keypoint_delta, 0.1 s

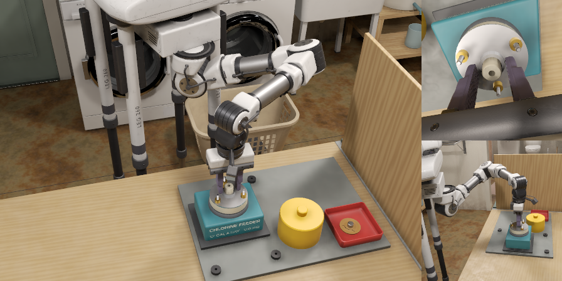R 44 961 952, -1 100 0, -97 -1 -24, 36. Base. Camera 1110, 0 65 76, 100 0 0

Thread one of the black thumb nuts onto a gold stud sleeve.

R500495500500500501500500499 B500500500
